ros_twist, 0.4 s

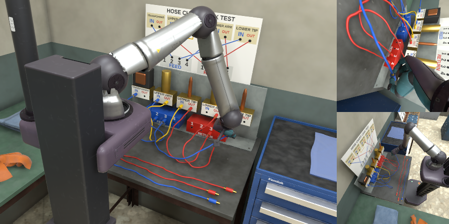R 542 -267 128, 60 -38 -71, 41 90 -14, 4, tips 17 33 107, 18 59 109, 6 45 62, -10 43 56, -22 42 51. Base. Camera -553 -469 802, 80 36 -47, 44 -90 5

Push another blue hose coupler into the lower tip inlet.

twist: {linear: {x: 0.145, y: 0.035, z: 0.009}, angular: {x: -0.02, y: 0.12, z: 0.65}}
gripper: {position: 0.000}
thumb: {thumb_x: -0.002, thumb_y: -0.020, thumb_z: 0.013}
index: {index_x: -0.003, index_y: 0.017, index_z: 0.015}
middle: {middle_x: 0.000, middle_y: 0.000, middle_z: 0.000}
ring: {ring_x: 0.000, ring_y: 0.003, ring_z: -0.002}
little: {little_x: 0.000, little_y: 0.000, little_z: 0.000}
cmd_vel: {linear: {x: 0.000, y: 0.000}, angular: {z: 0.000}}
